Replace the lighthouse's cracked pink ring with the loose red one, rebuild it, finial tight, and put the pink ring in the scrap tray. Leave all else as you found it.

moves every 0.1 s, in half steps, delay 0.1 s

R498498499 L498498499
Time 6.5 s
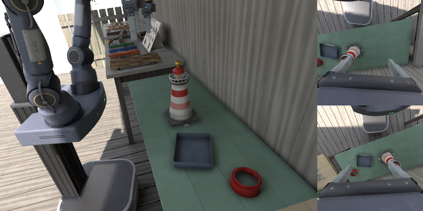C531 R475538437500600500501500600110e408496399 L482552529500600500501500600110e405496543

B501495500
B504482500
R497500496 B508466500
B511455500
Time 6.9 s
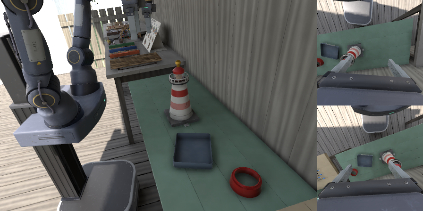C531 R475538434500600500501500600110e409496397 L482552526500600499501501600110e405496541

B512455500
B509464501
B505479501
hold
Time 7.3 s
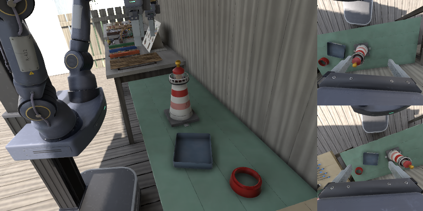C531 R480538414500600501501499600110e413496379 L487552506500600500501500600110e410496523

hold
hold
hold
hold
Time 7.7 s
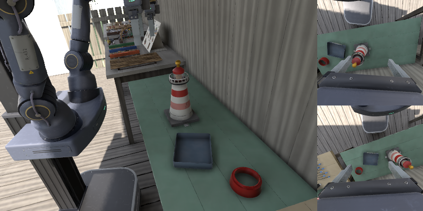C531 R480538416500600500501500600110e413496377 L487552507500600500501500600110e410496522

hold
hold
R497500501 L498500499500508500497
R497508505503496495500 L503504495500544500500
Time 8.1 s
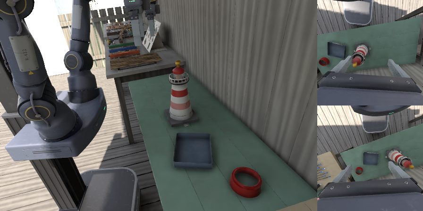C531 R480538415500600500501500600110e413496377 L487552507500600500501500600110e410496521

R498518513505492491500 L509510491500584500489
R500530522506484483500 L517516484500606500500
R501542530509480478500 L525524482500610500481
R501548532511478474500 L533530474500610500500
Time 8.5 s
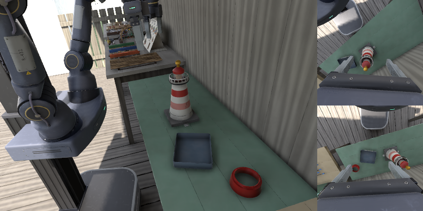C531 R480543419508600504493497600110e410495376 L490554504500600500557500582092e413497522

R501550537512476472500 L539536468500612500489
R501550537513474471500 L542538466498612499500
R499550538514474473500 L542540466498610499489
R499550538514474473500 L542540466499610497500
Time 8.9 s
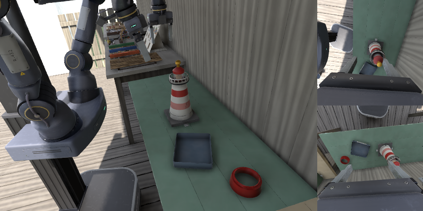C531 R481554426526595515474492596110e403494372 L498562498499600500599501517071e422500521

R500548538512476472500 L542540466501610498489
R500548538513476471500 L542540467501610498500
R498548539513474471500 L542538467500610500493
R498548539512474472500 L535532471498610499500
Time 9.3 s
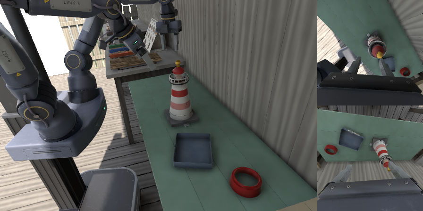C531 R481565434540587529456491589110e398494370 L507571491500600500581501441049e434506520

R498546539514476473500 L528526476498610499497
R498546539514476473500 L520518483499604497500
R498548539512476472500 L513512489500596500500
R497546537512476472500 L505506494500562500500
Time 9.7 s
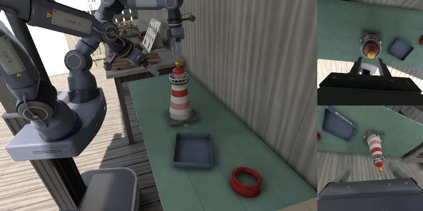C531 R481575442549575544439494579110e399495370 L513576486500600500517500401045e442513520

R496540534513478475500 L501502498500530500500
R497532528510482480500 L498500499
R496522521507488486500
R497510510504494493500 L498498499500500500500
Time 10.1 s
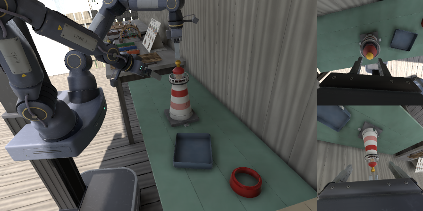C531 R481583449553563557428499569110e408496372 L514577486499600500495500400045e444515520

hold
hold
hold
R497500501
hold
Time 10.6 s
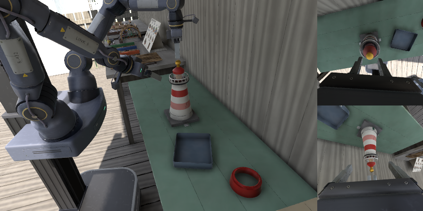C531 R481584449554561558426500568110e410496372 L514577486499600500495500400045e444515520

L496498500
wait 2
L497498501
hold
L497500501499502497497
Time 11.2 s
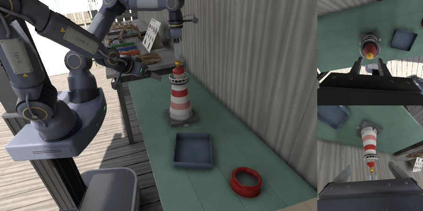C531 R481584450553561558426500568110e410496372 L514577486499600500495500400045e444514520

L500510500499512497500
L500520500500522500500
L500536500500528500500
L502542501500528500500
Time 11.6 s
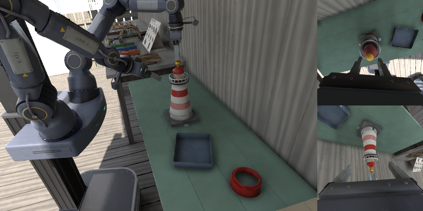C531 R481584450554561558426500568110e410496372 L514580486500600500485500401043e444515521

L501538503501528498492
L499528502501526498500
L498516499498516499500
L498504499498506499500
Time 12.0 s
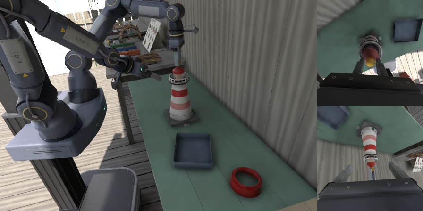C531 R481584450553561558426500568110e410496372 L514587486500600500466500406034e446517523

hold
L498498499500500500466
hold
hold
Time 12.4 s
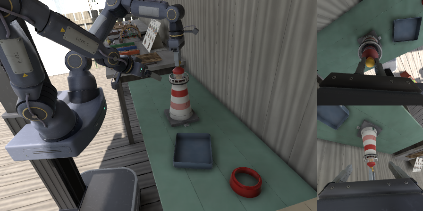C531 R481584449554561558426500568110e410496372 L514588486500600500465500406025e446518523

hold
L499500502500492500500
L499500502500454500500
L499500502500412500500
L497498501500390500500
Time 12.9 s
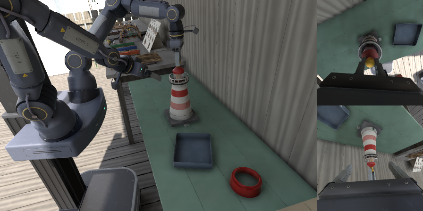C531 R481584449554561558426500568110e410496372 L515588486500600499484499401025e446517522

L497498501500382500500
L497498501500384500500
L497498501500382500500
L498498499500384500500
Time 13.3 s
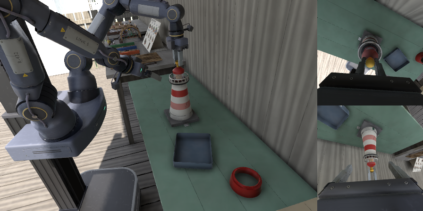C531 R481584449554561558426500568110e410496372 L515588486501600500562499422025e444514519

L498498499500386500500
L498498499500386500500
L498498499500384500500
L498498499498386499500
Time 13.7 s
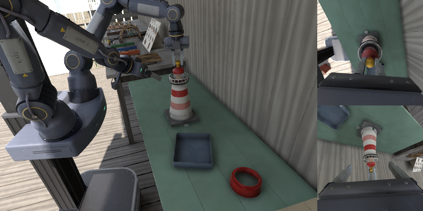C531 R481584450554561558426500568110e410496372 L514588486501600500600499493025e443512514

L498498499498386499500
L500498500498386499500
L500498500500388500500
L500498500498386499500
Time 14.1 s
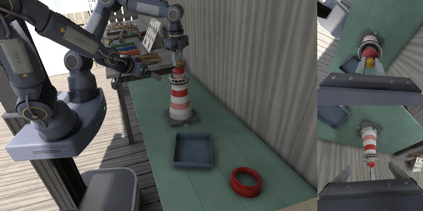C531 R481584449554561558426500568110e410496372 L514588486501600500573499568025e442510510

L500498500498384499500
L500498500498386499500
L502498501498386499500
L502498501498386499500
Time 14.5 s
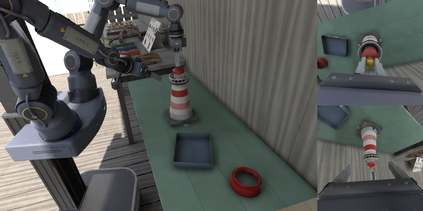C531 R481584449554561558426500568110e410496372 L514588486500600500500500600025e441508505

L502498501498384499500
L502498501498384499500
L501498503498386499500
L501498503499386497500
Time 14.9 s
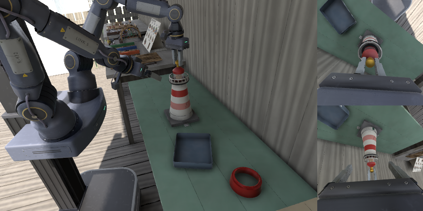C531 R481584449554561558426500568110e410496372 L514588486500600500426500567025e440507499

L501498503501386498500
R497498501 L501498503501386498500
L501500503501388498500
L499500502501386498500
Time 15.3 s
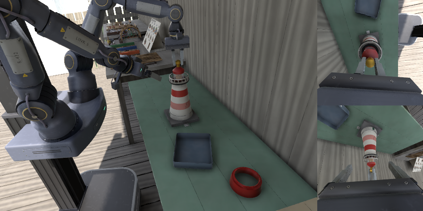C531 R481584449554561558426500568110e410496372 L514587486500600500400500492025e439507494

L498500504500386500500
L498500504500384500500
L498500504500386500500
L498500504500386500500
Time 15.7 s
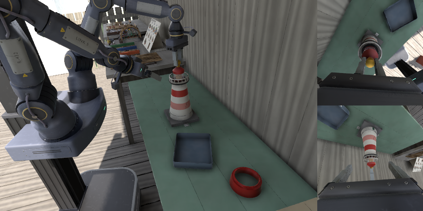C531 R481584449554561558426500568110e410496372 L515587486500600500438500422025e439507487

L496500503500392500500e500508460
L497500501500432500500
L497500501500474500500
hold
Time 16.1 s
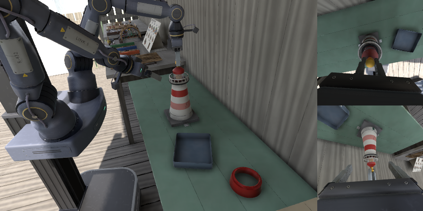C531 R481584449554561558426500568110e410496372 L515587486501600500494500400025e439508481

hold
L497500501500500500510
L497500501500500500509
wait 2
L497498501500508500500
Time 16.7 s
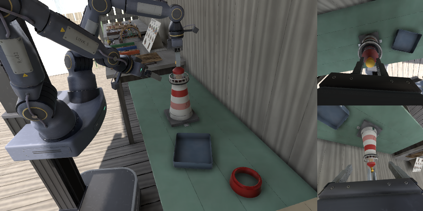C531 R481584449553561558426500568110e410496372 L515588486500600500495500400035e439508480

L497498501500546500500
L497498501500588500500
L499498502501610498500
L498498499501612498500
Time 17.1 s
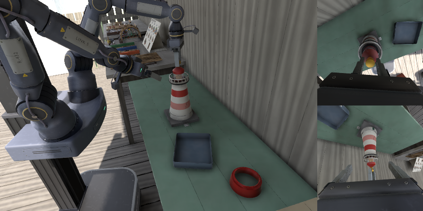C531 R481584449553561558426500568110e410496372 L514588486500600500463500407034e439508483

L497498501500612500500
L498498499500614500500
L499498502500614500500
L497498501500616500500
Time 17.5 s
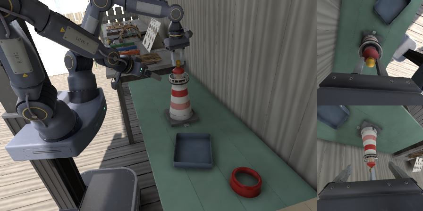C531 R481584449554561558426500568110e410496372 L515587486501600500408500462034e439507490

L497498501500612500500
L498498499500612500500
L498500499501616498500
L497498501501614498500
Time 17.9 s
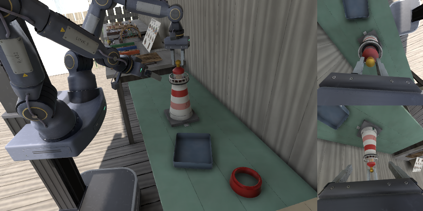C531 R481584449554561558426500568110e410496372 L515587486500600500410500543034e440507496

L496498500500614500500
L498498499502612501500
L498500499500614500500
L497500501500614500500
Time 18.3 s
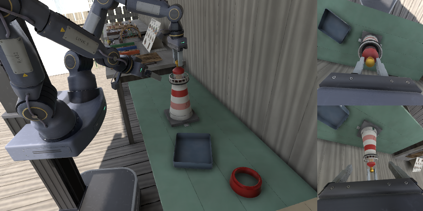C531 R481584449553561558426500568110e410496372 L515587486500600500470500595034e440507502

L497498501500616500500
L498498499501616498500
L498498499501616498500
L497498501500612500500
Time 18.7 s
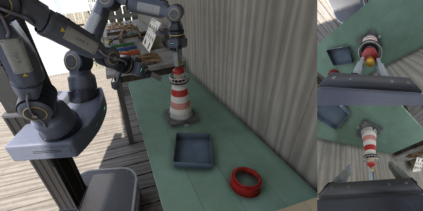C531 R481584449553561558426500568110e410496372 L515587486501600500550500586034e441509507

L497498501500614500500
L497500501500616500500
L498500499501614498500
L498498499501614498500
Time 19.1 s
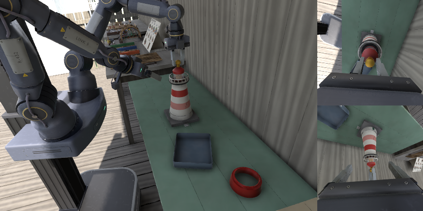C531 R481584449553561558426500568110e410496372 L514587486500600499597500522034e442511512

L498498499501612498500
L497498501502614501500
L497500501502616501500
L498500499500614500500
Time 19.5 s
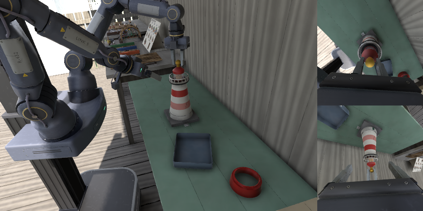C531 R481584450554561558426500568110e410496372 L515587486500600500582500443034e443513516

L498500499500612500500
L497498501501612498500
L497498501501614498500
L497498501500608500500
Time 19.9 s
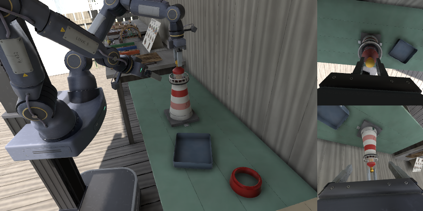C531 R481584449553561558426500568110e410496372 L515588486500600500515500401034e445515520

L498498499500568500500
hold
hold
L498498499500500500466
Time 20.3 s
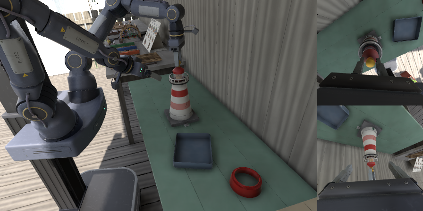C531 R481584450553561558426500568110e410496372 L515587486501600500464500407034e445517523

hold
hold
hold
hold
hold
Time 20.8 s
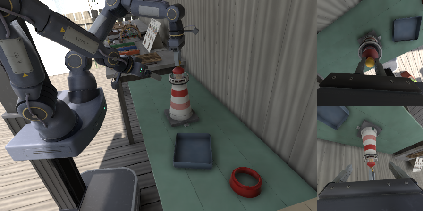C531 R481584449554561558426500568110e410496372 L515587486501600500464500407026e446517522

L497500501500492500500
L497500501500454500500
L497500501500414500500
L497500501500392500500
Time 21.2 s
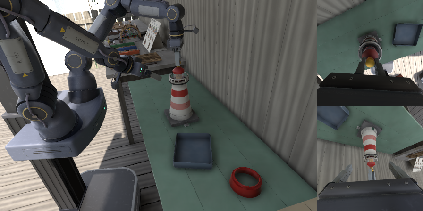C531 R481584449554561558426500568110e410496372 L515587486501600500485500401025e445517522

L497500501500386500500
L497500501498386499500
L497500501498386499500
L498500499498386499500
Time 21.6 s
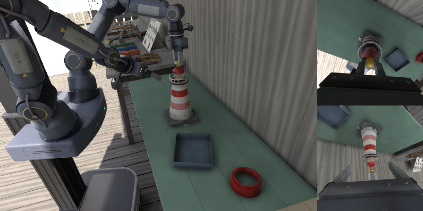C531 R481584449553561558426500568110e410496372 L515587486501600500561500421025e444514518

L498500499498386499500
L498500499498384499500
L498500499498388499500e497496487
L498500499498386499500
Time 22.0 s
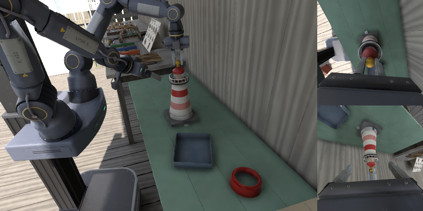C531 R481584450553561558426500568110e410496372 L514587486500600500600500491025e443511514

L500500500498386499500
L500500500500386500500
L500500500500386500500
L500500500500386500500
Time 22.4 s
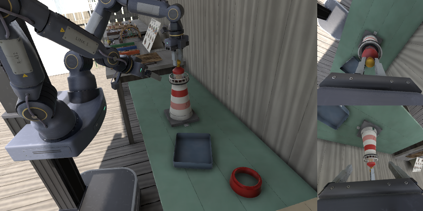C531 R481584449554561558426500568110e410496372 L514587486500600500575500567025e442510510

L500500500498386499500
L500500500498388499500
L500500500500384500500
L500500500500386500500
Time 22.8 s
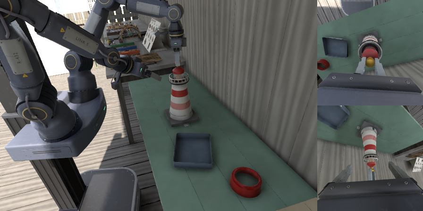C531 R481584449554561558426500568110e410496372 L514587486500600500503500600025e441508505

L502500501498386499500
L502500501498384499500
L501500503501384498500
L501500503501388498500
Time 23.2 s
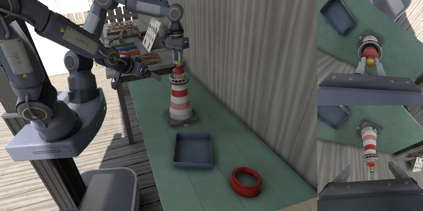C531 R481584449554561558426500568110e410496372 L514587486500600500428500570025e440507500

L501500503501388498500
L499500502500386500500
L499500502500388500500
L499500502501384498500
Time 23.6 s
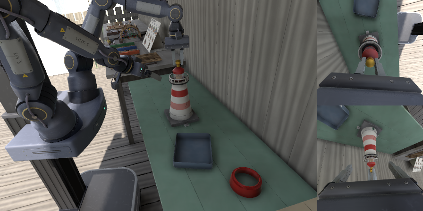C531 R481584449554561558426500568110e410496372 L514587486500600500400500496025e439507495

L499500502500386500500
L499500502500388500500
L499500502500386500500
L499500502500388500500
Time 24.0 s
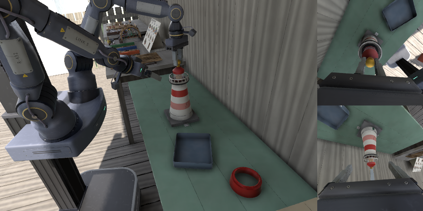C531 R481584449554561558426500568110e410496372 L515587486500600500435500424025e439507488

L499500502500394500500
L497500501500430500500e502506470
L497500501500472500500
hold
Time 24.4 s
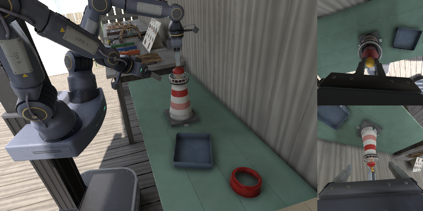C531 R481584449554561558426500568110e410496372 L515587486500600500490500401025e439508482

hold
L497500501500500500510
L497500501500500500509
hold
hold
